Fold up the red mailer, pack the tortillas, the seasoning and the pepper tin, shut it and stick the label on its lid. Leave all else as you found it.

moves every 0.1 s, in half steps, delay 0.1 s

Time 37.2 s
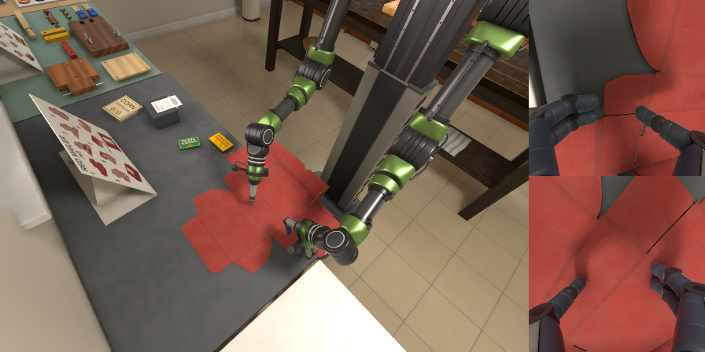C554 R507712389500600500509500600090t500447645i512554646m488554646e558639475 L543711339483597520438474574045t500531630i512470630m488469631e615630376

Ri500496501
Rt500498500i500499501m500499501
Rt500504500i500497500m500497500
Rt500510499i500493500m500493500 L500508502
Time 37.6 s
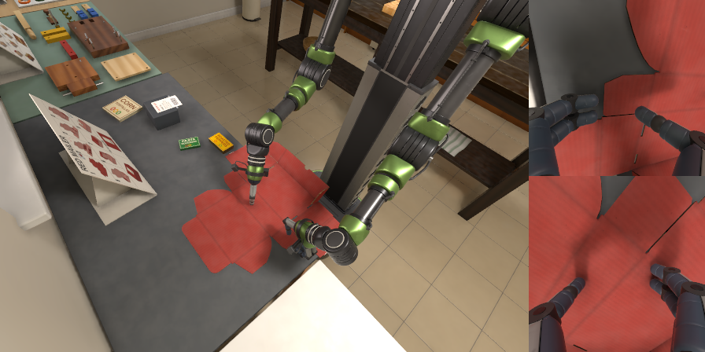C554 R507712389500600501509499600091t500447646i512554647m488554647e558639475 L543711339483597520438474574045t500531630i512470630m488469631e614630376

Rt500515499i500489500m500489500 L500520502
Rt500513500 L499524506
Rt500506501i500490501m500491501 L495516507
Rt500500501i500495501m500494501 L493508511
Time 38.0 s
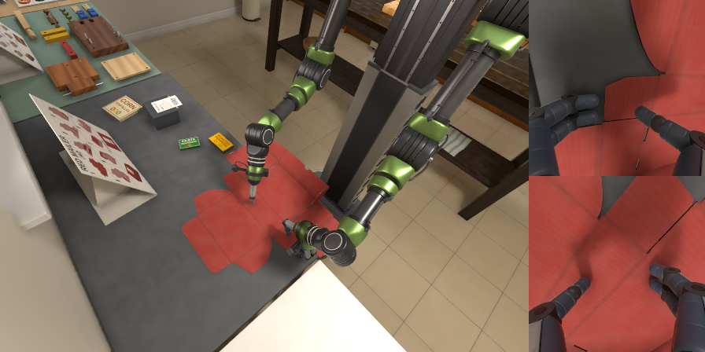C554 R507712389500600500509500600081t500454645i512552646m488552646e558639475 L542715339483597520438474574045t500531630i512470630m488469631e614629375

Rt500497501i500497501m500496501 L491502511
R503518506t500496500i500498500m500498500 L491502511
Rt500496500i500499500m500499500 L491500511
Rt500495500 L493498509
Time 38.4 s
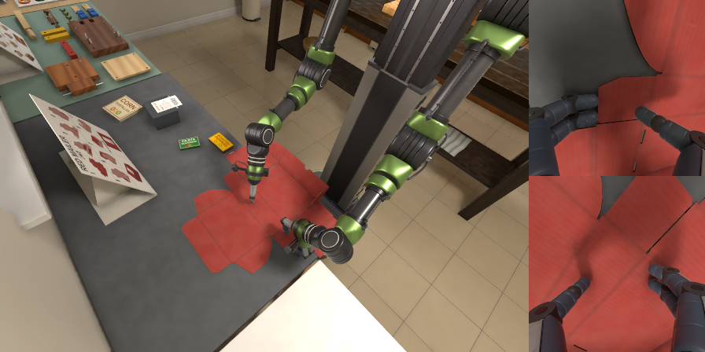C554 R507712389500600500509500600081t500453646i512551646m488551646e558639475 L541715341483597520438474574045t500531630i512470630m488469630e613629375

Ri500500501 L495492507
Rt500494500m500500501 L497484506i500501500m500502500
L497476506i500502500
L495472507i500503500
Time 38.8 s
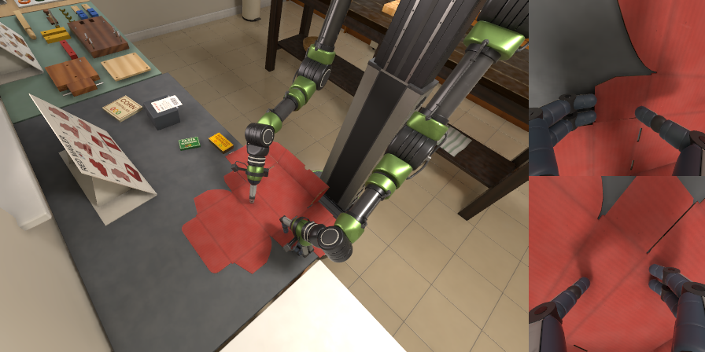C554 R507712389499600500509500600082t500453645i512552646m488552646e558639475 L540713341483597520438474574047t500531630i512467631m488467631e613630376

Rt500495500 L493468509
L491468511i500504500m500504499
Rt500495500i500500501 L490466515m500505499
L488466517i500505499
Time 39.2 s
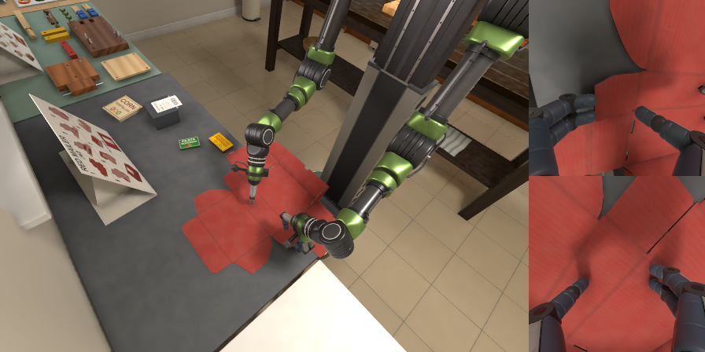C554 R507712389499600500509500600084t500452645i512552646m488552646e558639475 L540708342483597520438474574047t500531630i512467631m488467631e615631379

L484468520
L482472522i500505499m500506499
L480474524i500505499m500506498
L491482511500492500500
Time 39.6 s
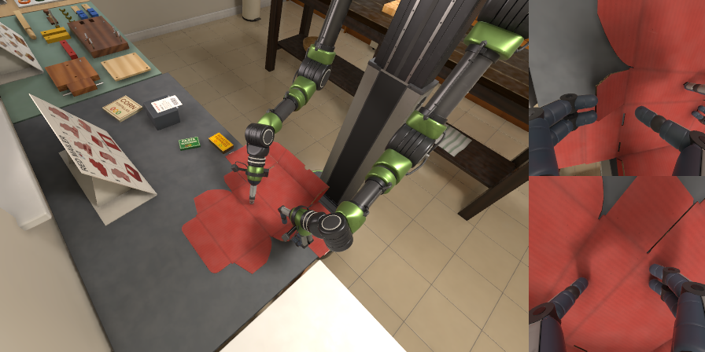C554 R507712389499600501509499600085t500451645i512552647m488552646e558639475 L538702345484597519438475574045t500531630i512469630m488469630e616633381

L508496481500476500500
L524516459500470502500m500502500
L529534455500476502500i500498501m500498501
Ri500501500 L525554467500486500500i500497501m500497502
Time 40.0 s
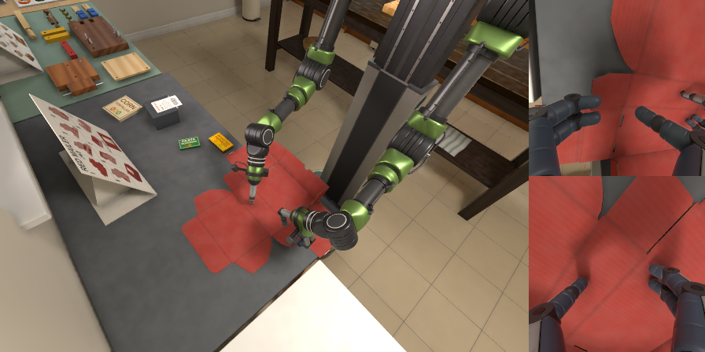C554 R507712389500600501509499600085t500450645i512552647m488552647e558639475 L539702342481597517429474565041t500531630i512473630m488473629e618634383

L512568483m500497501
L505562493i500498500
L502538500
Lm500499500
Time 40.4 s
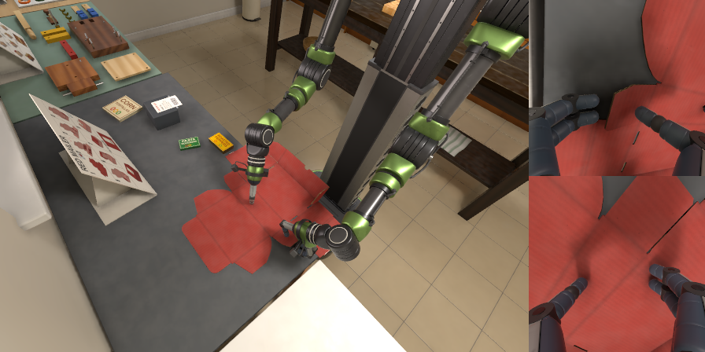C554 R507712389500600501509499600085t500450645i512552646m488552646e558639475 L542713338481597517426474562044t500531630i512470631m488470631e618633380

hold
hold
hold
L484500518
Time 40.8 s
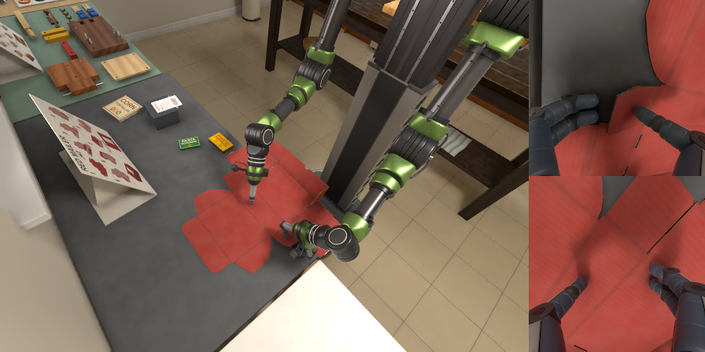C554 R507712389500600501509499600085t500450645i512552646m488552646e558639475 L542714338480597516426474562045t500531630i512470631m488470631e617632379

L469500533
L459498549
L457494551500500502500
L464476544505500506500
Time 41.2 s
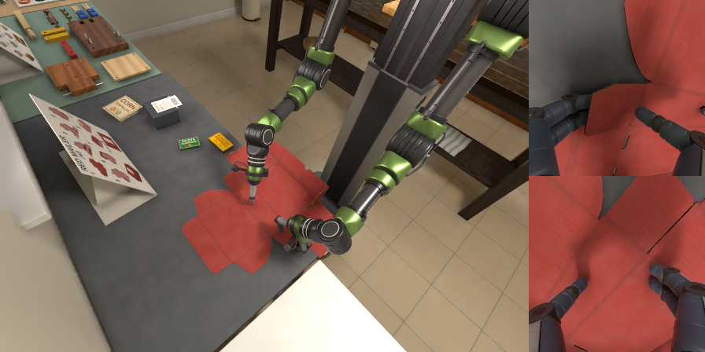C554 R507712389500600501509499600085t500450645i512552646m488552646e558639475 L537714344481597516426475562045t500531630i512469631m488470631e616633381

L471458535507504509500
L475450535512510517500
L474454539517516524500
L471466545519518528500
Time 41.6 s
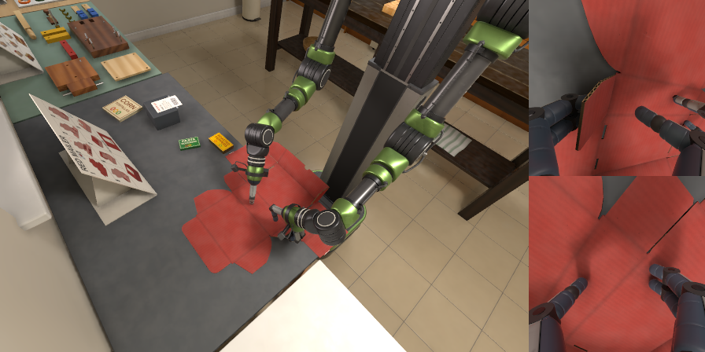C554 R507712389500600501509500600085t500450645i512552646m488552646e558639475 L531707351474594522430466563045t500531630i512469631m488468631e617634384

L469478547519520532500m500502499
L467498550515518531500m500503499
L467516550511516529500
L471536545506510519500
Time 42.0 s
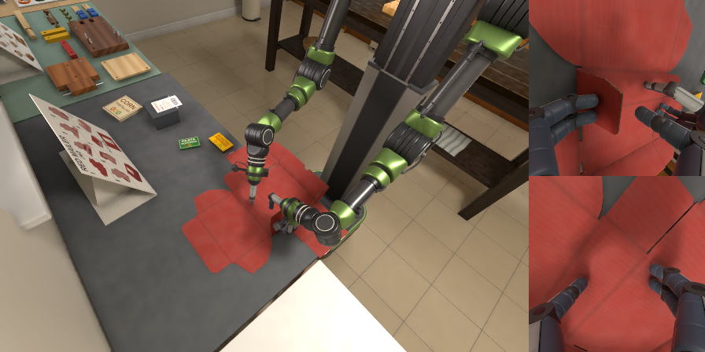C554 R507712389500600501509499600085t500450645i512552646m488552646e558639475 L525704360461585535446448566045t500531630i512469631m488469630e615633383

L473546535501506512500m500502500
L484536522
L495514507
L513484489500498496500
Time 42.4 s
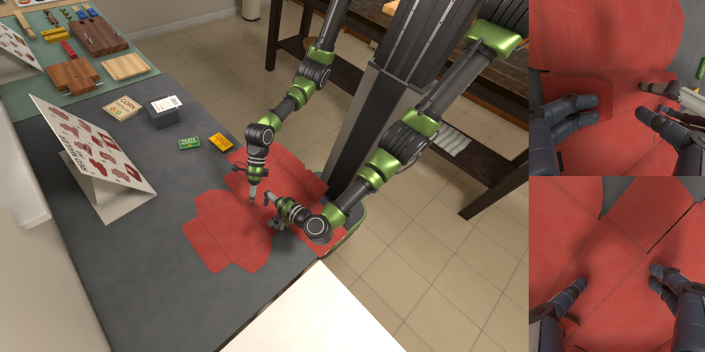C554 R507712389500600501509500600085t500450645i512552646m488552646e558639475 L521710365456582538453443568044t500531630i512469631m488471629e609630380

L525460471501498490500
L537446454492498483500m500499501
L543446449484498480500m500498501
L532436464472496483500
